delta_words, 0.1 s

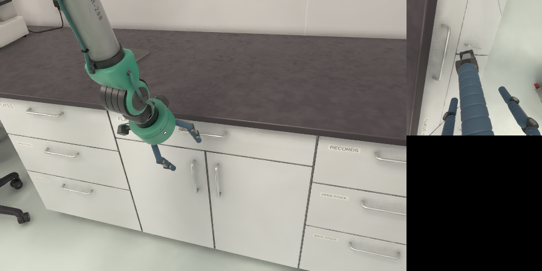R -118 598 764, 26 86 45, 65 19 -73, 107. Camera 1358, -5 59 81, 100 8 0

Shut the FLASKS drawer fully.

R left 3 up 10 near 9 tipaway 0 open 21
